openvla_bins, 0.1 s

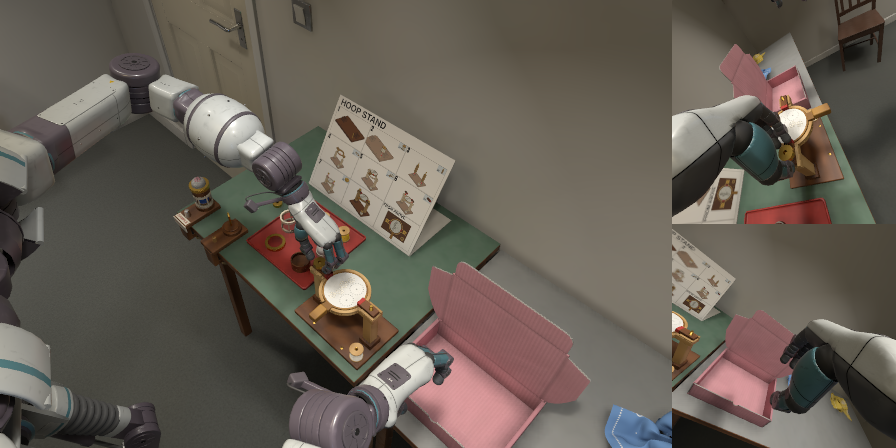R 134 276 872, 33 50 80, 69 -71 16, 56, tips 21 20 153, 30 96 155, 6 96 154. L -39 83 1232, 1 67 75, -83 -41 37, 32, tips 21 -32 153, 33 -85 154, 9 -84 154. Base. Camera 1164, -3 -66 -75

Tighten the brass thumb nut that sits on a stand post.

128 128 128 128 128 128 119 128 128 128 128 128 128 128 128 128 128 128 128 127 110 107 69 128 128 128 128 128 128 128 128 128 128 128 128
